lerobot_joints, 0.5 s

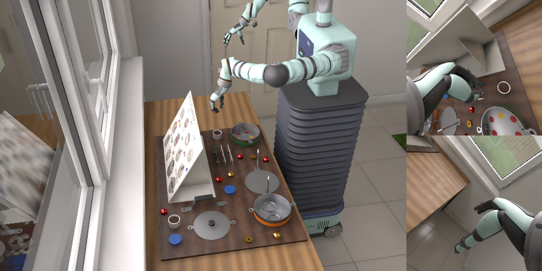R joints 17 138 -44 136 71 -13 63, 333 -418 1058, 0 0 -100, 100 0 0, 81, tips 13 -10 103, 18 89 104, 3 90 105. L joints 92 47 -89 97 99 -95 132, 514 118 996, -20 -12 -97, -84 -49 23, 12, tips 14 -29 103, 18 -51 104, 4 -55 104. Torso joints 304. Base. Camera 742 1561 1954, -8 -79 -61, -99 14 -4
{"right_j1.pos": 17.4, "right_j2.pos": 138.4, "right_j3.pos": -44.0, "right_j4.pos": 135.8, "right_j5.pos": 70.7, "right_j6.pos": -12.8, "right_j7.pos": 63.1, "right_grip.pos": 100, "right_thumb_x.pos": 12.6, "right_thumb_y.pos": -10.3, "right_thumb_z.pos": 103.3, "right_index_x.pos": 17.8, "right_index_y.pos": 89.0, "right_index_z.pos": 104.3, "right_middle_x.pos": 3.4, "right_middle_y.pos": 89.6, "right_middle_z.pos": 105.3, "left_j1.pos": 91.6, "left_j2.pos": 46.5, "left_j3.pos": -88.7, "left_j4.pos": 97.2, "left_j5.pos": 99.3, "left_j6.pos": -94.6, "left_j7.pos": 132.1, "left_grip.pos": 15, "left_thumb_x.pos": 13.5, "left_thumb_y.pos": -28.6, "left_thumb_z.pos": 102.9, "left_index_x.pos": 17.5, "left_index_y.pos": -51.2, "left_index_z.pos": 104.0, "left_middle_x.pos": 3.5, "left_middle_y.pos": -54.7, "left_middle_z.pos": 104.4, "t1.pos": 303.8, "forward.pos": 0.0, "left.pos": 0.0, "turn_left.pos": 0.0}

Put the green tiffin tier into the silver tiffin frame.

{"right_j1.pos": 17.4, "right_j2.pos": 138.4, "right_j3.pos": -44.0, "right_j4.pos": 135.8, "right_j5.pos": 70.7, "right_j6.pos": -12.9, "right_j7.pos": 63.1, "right_grip.pos": 100, "right_thumb_x.pos": 12.6, "right_thumb_y.pos": -10.3, "right_thumb_z.pos": 103.3, "right_index_x.pos": 17.8, "right_index_y.pos": 89.0, "right_index_z.pos": 104.3, "right_middle_x.pos": 3.4, "right_middle_y.pos": 89.6, "right_middle_z.pos": 105.3, "left_j1.pos": 87.0, "left_j2.pos": 35.9, "left_j3.pos": -92.8, "left_j4.pos": 104.7, "left_j5.pos": 76.8, "left_j6.pos": -92.4, "left_j7.pos": 135.6, "left_grip.pos": 27, "left_thumb_x.pos": 12.6, "left_thumb_y.pos": -22.5, "left_thumb_z.pos": 104.7, "left_index_x.pos": 18.0, "left_index_y.pos": -56.1, "left_index_z.pos": 105.4, "left_middle_x.pos": 3.5, "left_middle_y.pos": -56.4, "left_middle_z.pos": 105.0, "t1.pos": 303.8, "forward.pos": 0.0, "left.pos": 0.1, "turn_left.pos": 0.0}
